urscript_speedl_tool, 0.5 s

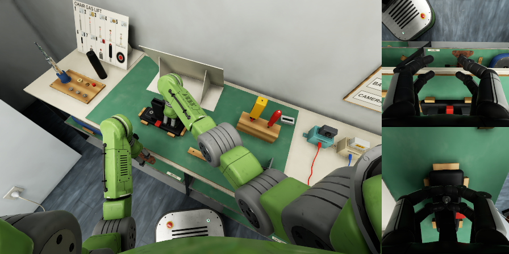R -76 741 463, 0 100 0, -46 0 -89, 0, tips 18 -8 130, 18 5 130, -18 11 130, -18 -10 131. L -234 740 280, 0 100 0, -89 0 46, 46, tips 18 31 147, 18 -31 147, -18 -31 147, -18 31 146. Base. Camera 814, 0 86 50, 100 0 0

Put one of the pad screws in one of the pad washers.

speedl(in_tool([0.001, 0.006, 0.001, 0.00, 0.00, 0.00]), a=5) # right
rq_move(255) # right
set_thumb([0.000, 0.000, 0.000]) # right
set_index([0.000, 0.000, 0.000]) # right
set_middle([0.000, 0.000, 0.000]) # right
set_ring([0.000, 0.000, 0.000]) # right
speedl(in_tool([0.000, 0.000, 0.000, 0.00, 0.00, 0.00]), a=5) # left
rq_move(162) # left
set_thumb([0.000, 0.000, 0.000]) # left
set_index([0.000, 0.000, 0.000]) # left
set_middle([0.000, 0.000, 0.000]) # left
set_ring([0.000, 0.000, 0.000]) # left
set_base([0.000, 0.000, 0.000])
